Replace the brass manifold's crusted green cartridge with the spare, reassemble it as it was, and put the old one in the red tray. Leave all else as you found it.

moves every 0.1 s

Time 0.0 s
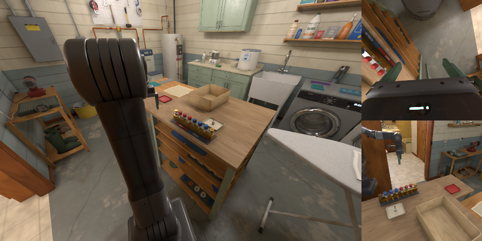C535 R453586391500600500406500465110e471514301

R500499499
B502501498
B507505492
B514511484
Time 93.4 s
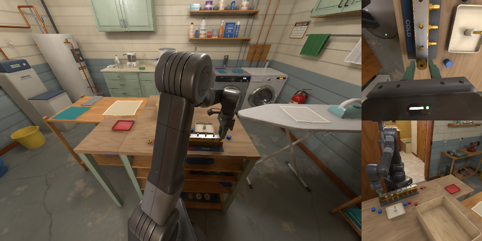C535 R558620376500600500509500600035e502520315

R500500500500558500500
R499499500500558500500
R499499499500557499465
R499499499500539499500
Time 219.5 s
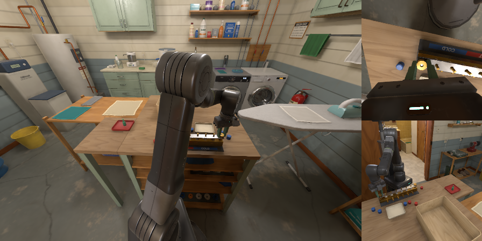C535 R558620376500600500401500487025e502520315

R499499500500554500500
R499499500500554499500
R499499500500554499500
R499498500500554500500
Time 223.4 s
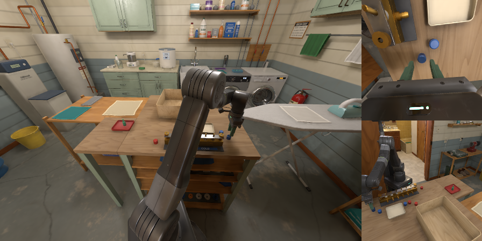C535 R578628390500600500508500600042e516532331

hold
hold
hold
R499514499
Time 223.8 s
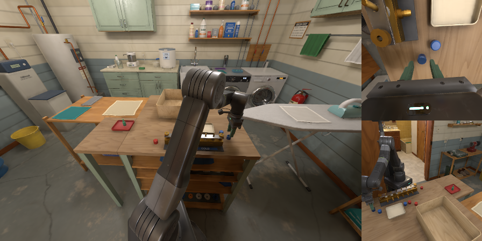C535 R578629390500600500506500600042e516532331

R499526499500500501500
R499522500
R499512500
R499504499
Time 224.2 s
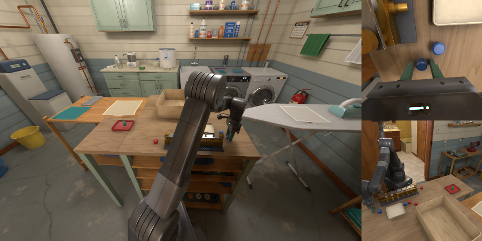C535 R577638390499600500506500600042e518535334

hold
R500499499
R500499499500500499460
R499499499500500499460
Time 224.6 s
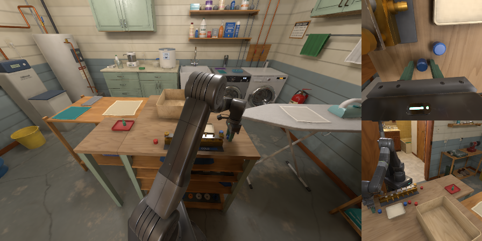C535 R578638390500600500506500600042e518535334

R499499500500500500460
R499499500500500500464
hold
hold
R500499499
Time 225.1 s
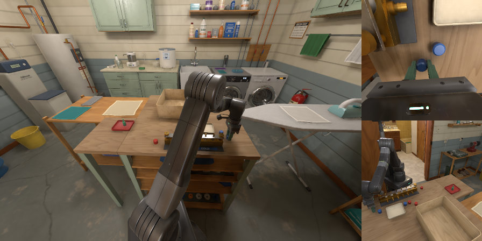C535 R577638390500600500506500600027e518535334

hold
hold
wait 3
R499478499
R499456499
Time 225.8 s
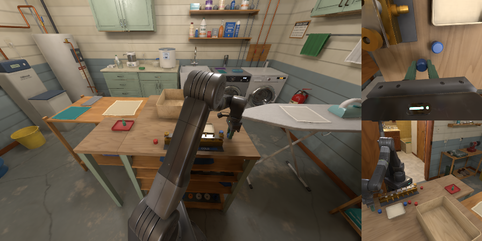C535 R577635390500600500506500600027e517534333

R498449498
R496453497
R485462493
R471473487
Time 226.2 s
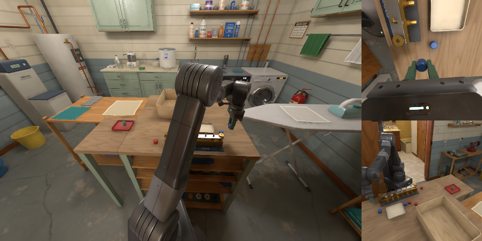C535 R573613388500600500506500600027e512528326

R462486482
R458495480
R457500480
R459501481
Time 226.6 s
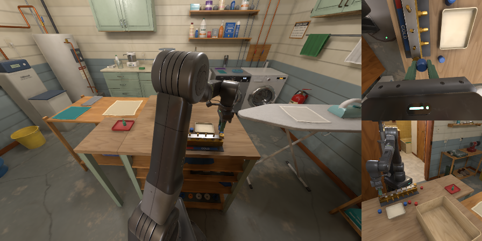C535 R555611379500600500506500600027e500520315

R469504486
R481505492
R492504496500500501500
hold
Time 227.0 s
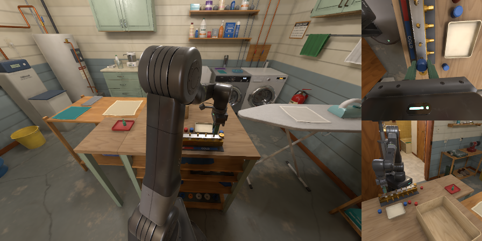C535 R548613376500600500506500600027e495517310

R499499499
hold
R499500500
R499504500
R499508499
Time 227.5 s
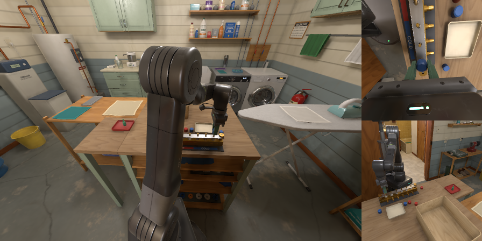C535 R548614376500600500506500600027e496517310

R499509499
R499510499
R499512500
R499512500
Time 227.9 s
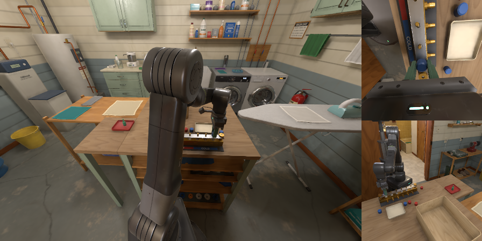C535 R548620377500600500506500600027e496518312

R499507499
hold
R499500499
hold
R499500499500500499515
